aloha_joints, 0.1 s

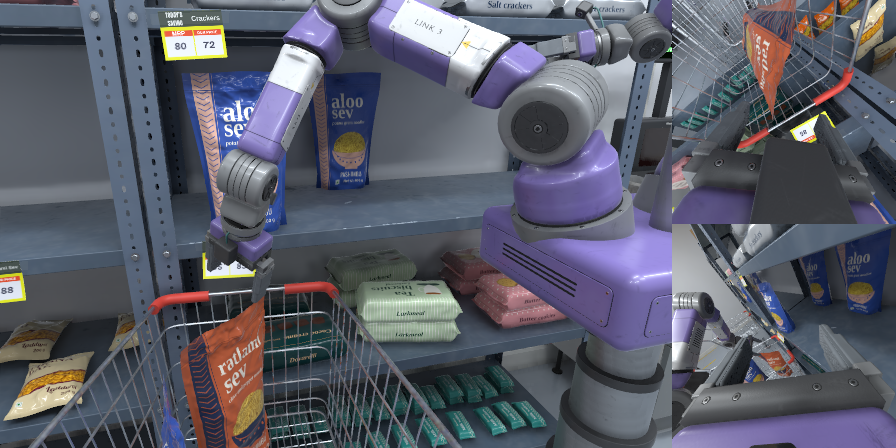R joints -27 -5 -24 145 93 46 53, 349 -7 1267, 42 89 -19, 84 -46 -28, 94. L joints 33 45 -53 107 95 45 -11, 261 596 904, 43 13 -89, 61 69 39, 94. Torso joints 318. Camera -472 603 1242, 92 -24 -32, -26 -97 -1
[0.576, 0.789, -0.922, 1.864, 1.661, 0.789, -0.196, 1.00, -0.473, -0.091, -0.415, 2.538, 1.629, 0.811, 0.926, 1.00, 0.318]

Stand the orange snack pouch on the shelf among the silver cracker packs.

[0.643, 0.906, -0.864, 1.763, 1.758, 0.763, -0.245, 1.00, -0.473, -0.091, -0.415, 2.538, 1.628, 0.812, 0.926, 1.00, 0.318]
